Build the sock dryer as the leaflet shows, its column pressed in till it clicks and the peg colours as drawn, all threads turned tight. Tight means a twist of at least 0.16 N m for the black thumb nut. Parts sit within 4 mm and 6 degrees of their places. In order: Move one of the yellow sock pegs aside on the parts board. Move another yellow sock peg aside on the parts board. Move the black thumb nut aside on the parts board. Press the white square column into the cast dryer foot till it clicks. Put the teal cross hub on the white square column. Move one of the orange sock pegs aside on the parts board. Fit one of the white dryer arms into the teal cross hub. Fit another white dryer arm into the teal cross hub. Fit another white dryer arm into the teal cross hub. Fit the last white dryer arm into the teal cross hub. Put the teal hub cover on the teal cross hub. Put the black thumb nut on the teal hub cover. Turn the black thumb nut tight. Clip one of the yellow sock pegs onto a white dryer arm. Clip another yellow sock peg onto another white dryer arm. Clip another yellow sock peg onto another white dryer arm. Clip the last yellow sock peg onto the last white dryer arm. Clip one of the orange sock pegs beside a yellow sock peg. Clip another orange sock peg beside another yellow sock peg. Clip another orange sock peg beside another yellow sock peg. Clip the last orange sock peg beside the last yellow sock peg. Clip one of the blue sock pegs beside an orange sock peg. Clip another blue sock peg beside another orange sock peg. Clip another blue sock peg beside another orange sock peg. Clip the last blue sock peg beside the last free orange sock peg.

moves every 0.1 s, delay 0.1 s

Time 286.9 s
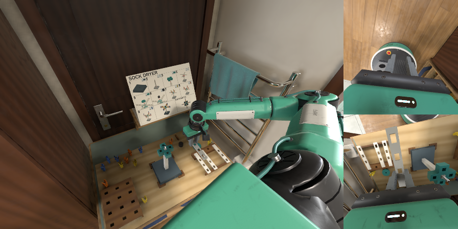C541 R527652367500600501412500452021e613577345 L429740158500600500436500577030e497626139 E462542

R451498469
R456501472
R468502479
R480500486500501500500
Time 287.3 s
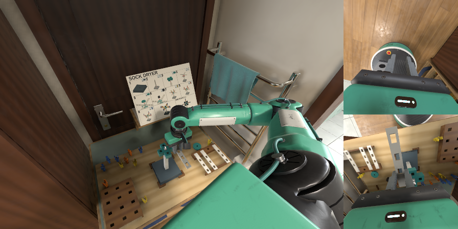C541 R509651356500600500412500452021e598590352 L429741158500600500436500577030e498626139 E462542

R491500492
hold
hold
hold
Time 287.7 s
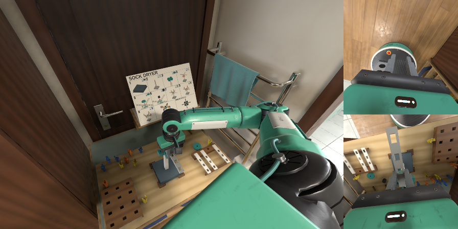C541 R501651351500600500412500453021e593594354 L429741158500600500436500577030e498626139 E462542

R500499499
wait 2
R499503498500499500500
R499506497500498500500
R499507497
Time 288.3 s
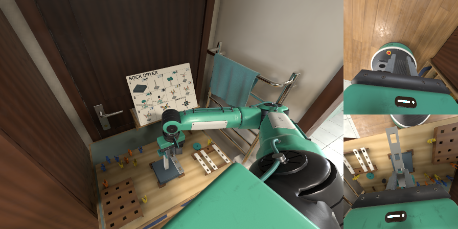C541 R501652351500600500412500452021e593594354 L429741158500600500436500577030e498626139 E462542

R499506498
R500508498
R500511498
R500512499
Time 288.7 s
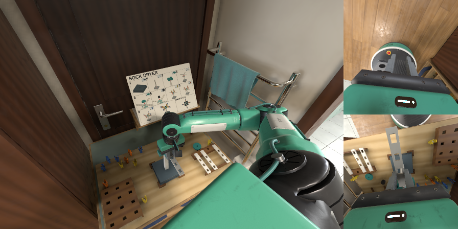C541 R501655351500600500412500452021e593596353 L429741158500600500436500577030e498626139 E462542

R500511499
R500507498
hold
hold
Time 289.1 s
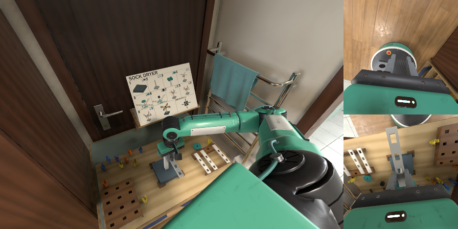C541 R501660351500600500412500452021e592597352 L429741158500600500436500577030e498626139 E462542

R500500499500500499512
hold
hold
hold
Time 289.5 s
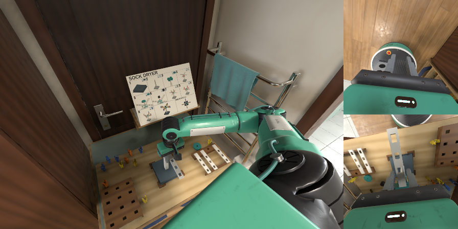C541 R501660351501600500412501452033e592597352 L429741158500600500436500577030e498626139 E462542

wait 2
R500493499
R500487500
R502480501
R506477502
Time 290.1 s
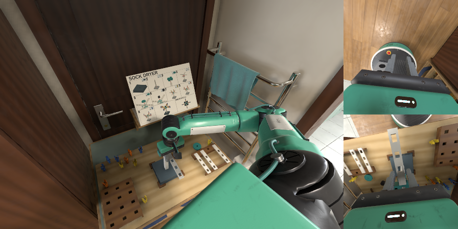C541 R501658351501600501412501452033e592596353 L429741158500600500436500577030e498626139 E462542

R514480508
R524488515
R533497521
R538504524
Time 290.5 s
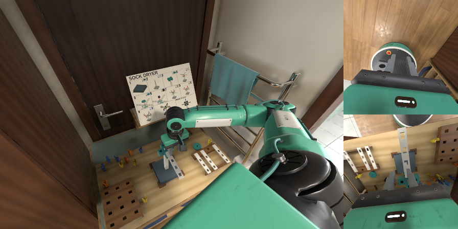C541 R507650355501600501412501452033e598590352 L429741158500600500436500577030e498626139 E462542

R538517524
R535530522500500501500
R531541521
R530548520500501500500
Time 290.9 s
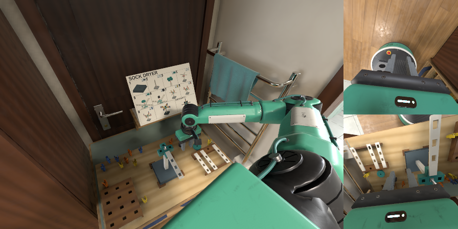C541 R522657365500600500412500452033e610582347 L429741158500600500436500577030e497626139 E462542

R529550519
R529550518
R527546517
R523540515
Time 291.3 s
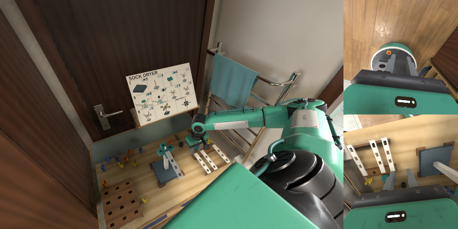C541 R535679374500600499412500452033e612583344 L429741158500600500436500577030e498626139 E462542

R517528511
R510517506
R504507502
hold
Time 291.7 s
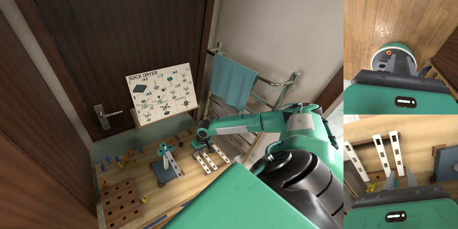C541 R543692379500600499412500452033e611587343 L429741158500600500436500577030e497626138 E462542

hold
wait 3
R500501499
R500505499501501500500
R500511498
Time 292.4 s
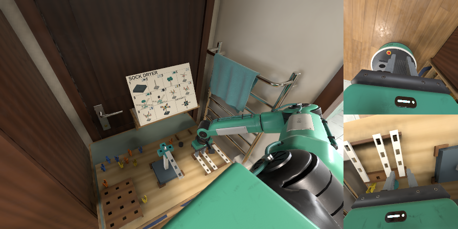C541 R544693380500600500412500452033e611588343 L429741158500600500436500577030e497626139 E462542

R501516498
R501525498
R500529498
R499519499
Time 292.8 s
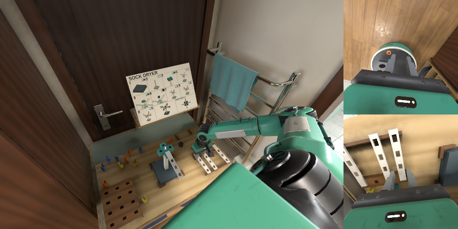C541 R544701379500600500412500453033e609592343 L429741158500600500436500577030e497626139 E462542

hold
hold
R500499498500500500477
R500500499
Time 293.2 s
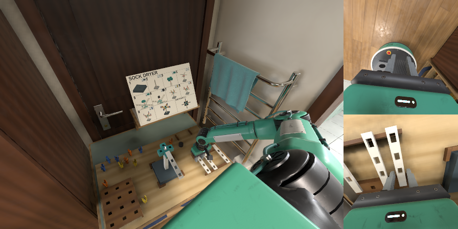C541 R544706379500600500412500453033e608595343 L429741158500600500436500577030e497626139 E462542

hold
hold
hold
hold
R500493499
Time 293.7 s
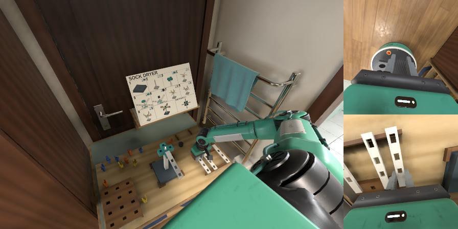C541 R544706379500600500412500453021e607595343 L429741158500600500436500577030e497626139 E462542

R499485499
R498474499500501500500
R496464498500504500500
R491457496500509500500
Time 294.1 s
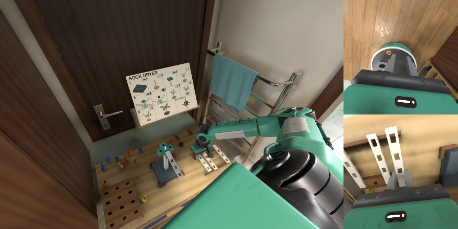C541 R544700379500600500411500454021e609592343 L429741158500600500436500577030e497626138 E462542

R487453495500514500500
R483447494500519500500
R480441493499523500500e504479503
R478438492499524500500
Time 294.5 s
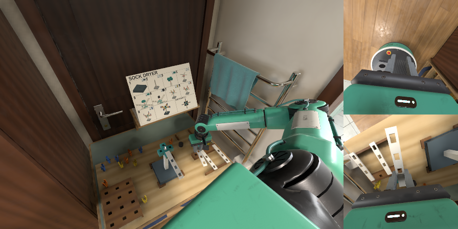C541 R537677377500600501403500476021e613583343 L429741158500600500436500577030e497626139 E462542

R478438492499524500500
R478439491499524500500
R477440491499524499500
R474445490499524499500
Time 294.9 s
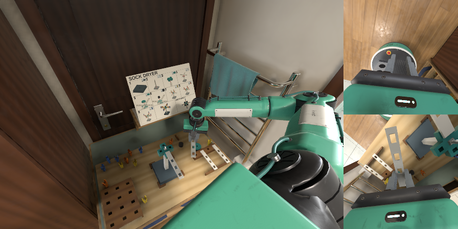C541 R528651374500600501401500512021e614577345 L429741158500600500436500577030e497626139 E462542

R468451489500525500500
R458466485500525500500
R449481481499524500500
R443493479499524500500
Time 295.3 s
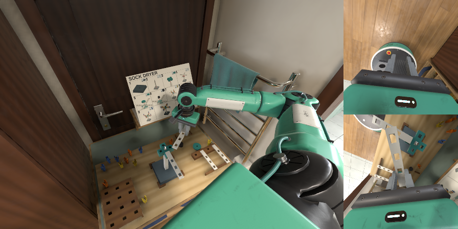C541 R513634369500600501412500547021e606581350 L429741158500600500436500577030e497626139 E462542

R442502479500524500500e443530521
R449514480500523499500e449529514
R457524482500522500500
R468532486500520501500
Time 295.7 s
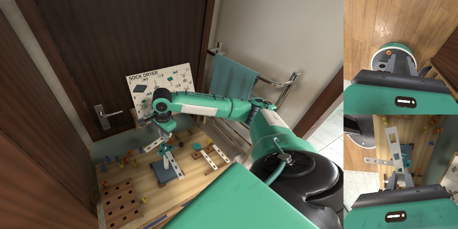C541 R491637361501600500433501575021e584594358 L429741158500600500436500577030e498626139 E462542

R477534490500517501500
R486528493500512500500
R491518495500508500500
R496508497
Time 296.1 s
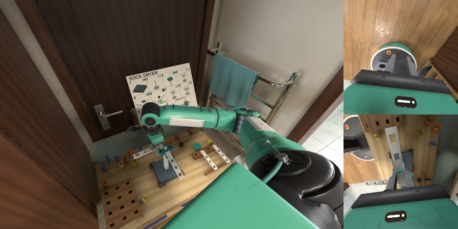C541 R482650357501600500452501588021e573604357 L429741158500600500436500577030e498626139 E462542

hold
hold
hold
hold
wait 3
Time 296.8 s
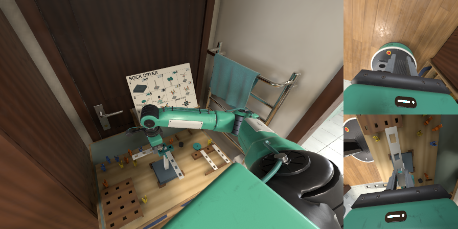C541 R481651357501600500453500588021e572605357 L429741158500600500436500577030e498626139 E462542

R500504499501500500500
R500508499
R500509498501500500500
R500507498
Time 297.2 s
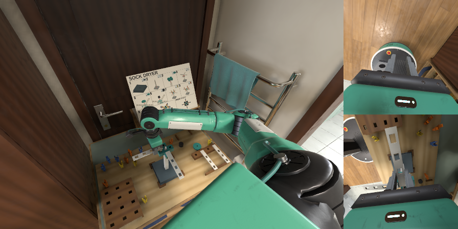C541 R481654357501600501453500588021e572606356 L429741158500600500436500577030e498626139 E462542

R500509499
R501511499
R501512498
R500510499
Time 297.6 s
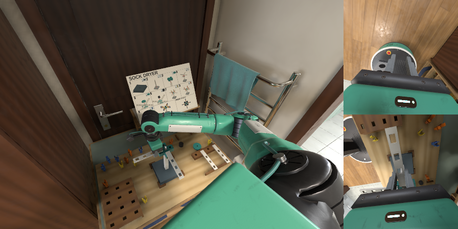C541 R481658357501600501453499588021e572608355 L429741158500600500436500577030e498626139 E462542

R500506499
hold
hold
hold
R501501498500500501512
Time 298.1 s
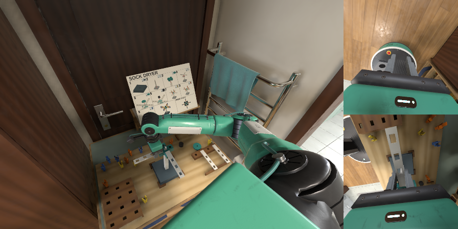C541 R481660357501600502453499588021e572609355 L429741158500600500436500577030e498626139 E462542

hold
hold
R500499499
R500498499
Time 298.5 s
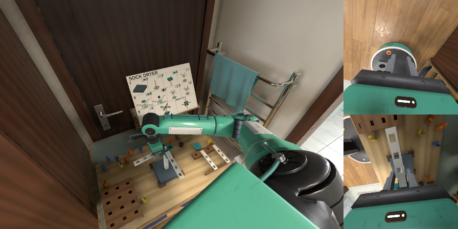C541 R481661357500600501453499588033e573609355 L429741158500600500436500577030e498626139 E462542

hold
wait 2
R500494499
R501487499
R504479500500498500500
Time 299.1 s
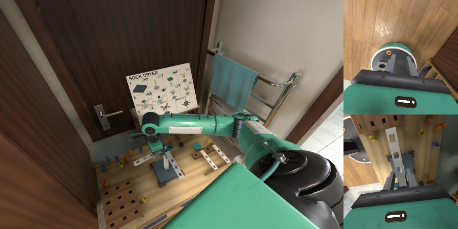C541 R481659357500600501453499588033e573608355 L429741158500600500436500577030e498626139 E462542

R509476502500495500500
R522480508500489500500
R536488513500482500500
R549495517500476500500
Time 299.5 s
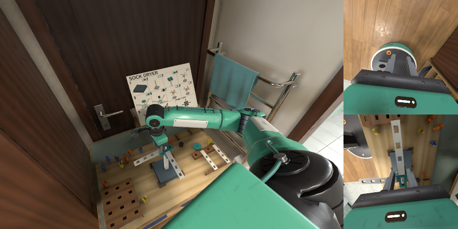C541 R488651360500600501443499582033e578603356 L430741158500600500436500577030e498626139 E462542

R555499520500472500500
R556507521500470500500
R553517519500469500500
R549529518500469500500
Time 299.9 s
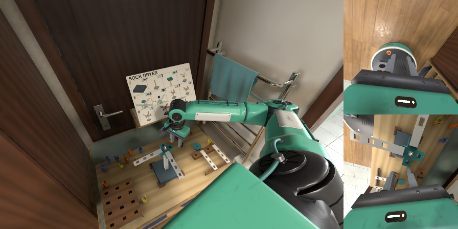C541 R510653368500600501414499552033e598591352 L429741158500600500436500577030e497626139 E462542

R545538517500470500500
R543542516500470500500
R543543516501470500500
R544543515501469500500
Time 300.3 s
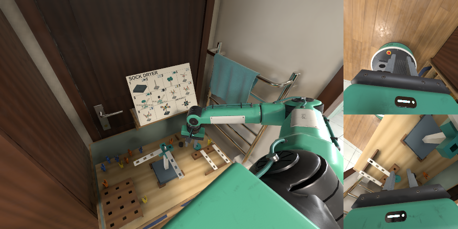C541 R530669376500600500400500509033e610583346 L429741158500600500436500577030e497626139 E462542

R543542515501470500500
R540539514501472500500
R536535513501475500500
R526525509501481500500
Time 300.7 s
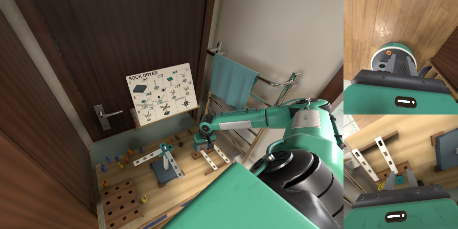C541 R548687383500600500406500467033e614582343 L429741158500600500436500577030e497626139 E462542

R516515505500488500500
R507506502
hold
R499499499501500500500
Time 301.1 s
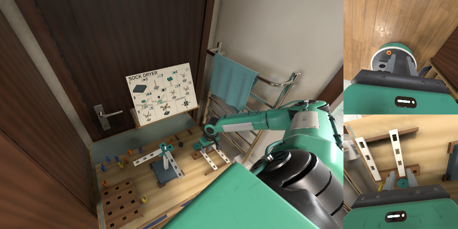C541 R554693385499600499412499453033e614583342 L429741158500600500436500577030e497626139 E462542

hold
hold
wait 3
R500501498
R500504497500500499500
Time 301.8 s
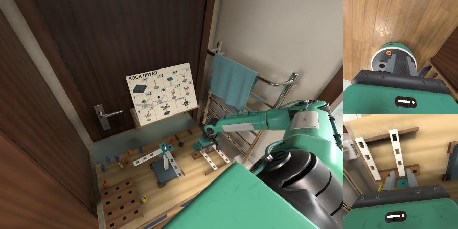C541 R554693385499600500412499453033e614583342 L429741158500600500436500577030e497626139 E462542

R501510497500499499500
R501515498
R500524498
R499528499
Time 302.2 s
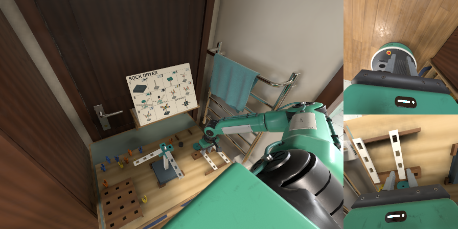C541 R555698385500600500412500452033e613586342 L429741158500600500436500577030e497626139 E462542

R499520499
R500506499
hold
R500499498500500500477
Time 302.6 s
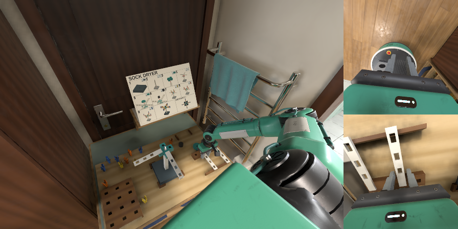C541 R554706385500600500412500452033e610591342 L429741158500600500436500577030e497626138 E462542

Re498498503
hold
R500499500
hold
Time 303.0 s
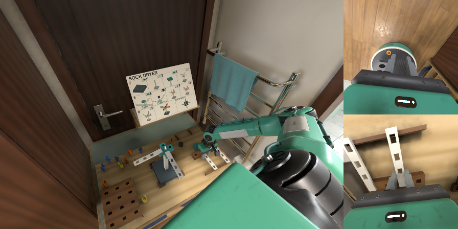C541 R554706385500600500412500452021e610590343 L429741158500600500436500577030e497626139 E462542

hold
hold
R500493499
R499486499
R498476499500503500500
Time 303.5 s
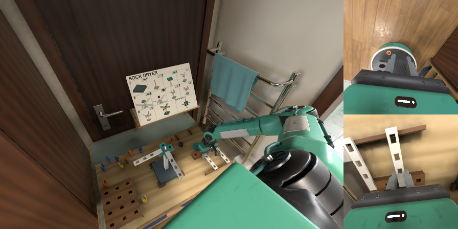C541 R555704385500600500412500452021e610590343 L429741158500600500436500577030e497626139 E462542

R495469498500507500500
R489465498500517500500
R481466498500527500500
R475464497499537500500
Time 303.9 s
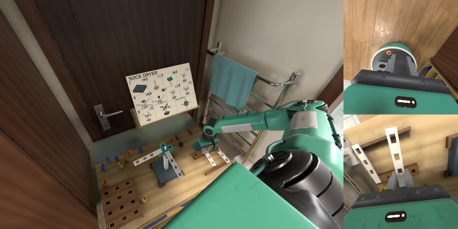C541 R551691384500600500405500470021e613584343 L429741158500600500436500577030e497626139 E462542

R472462496499543500500
R470460496499546499500
R469460496499547499500
R469460496499548500500
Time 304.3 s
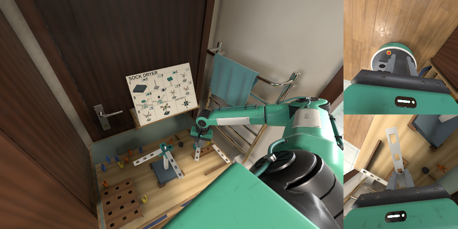C541 R539675383500600500405500532021e613581344 L429741158500600500436500577030e497626139 E462542

R469460496499548500500
R469460496499548500500
R469460496499548500500
R469461496500547499500e484505511
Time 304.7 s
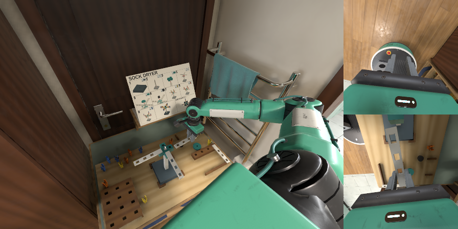C541 R526658382500600500450500587021e609583346 L429741158500600500436500577030e497626139 E462542

R468464495500547499500
R465475495499547500500
R461485494499548500500
R457498494500548500500
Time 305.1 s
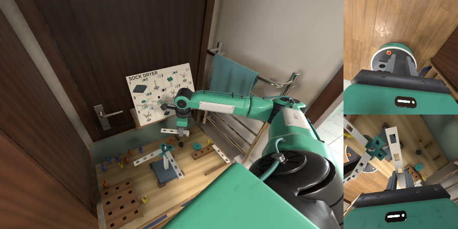C541 R514647380500600500509500600021e601587351 L429741158500600500436500577030e497626139 E462542

R455508493500547500500
R457512493500543500500
R462510494500538500500
R472507495500529500500
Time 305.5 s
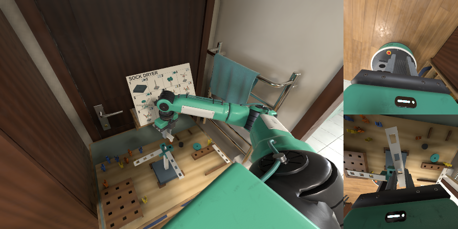C541 R494649378500600500575500566021e585599355 L429741158500600500436500577030e498626139 E462542

R483504496500518500500
R492502497500508501500
hold
hold
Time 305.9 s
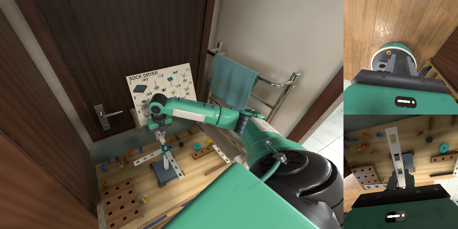C541 R487652377499600500588501547021e577605356 L429741158500600500436500577030e498626139 E462542

hold
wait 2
R500498499
hold
hold
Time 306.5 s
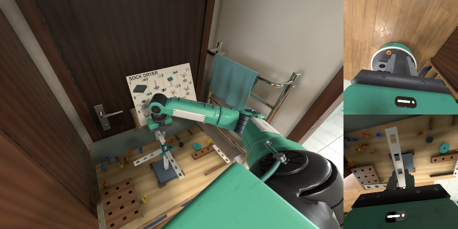C541 R487651377499600500588501547021e577605356 L429741158500600500436500577030e498626139 E462542

hold
R501503498501501499500e501498501
R501506498502501499500
R501506499
R501506498
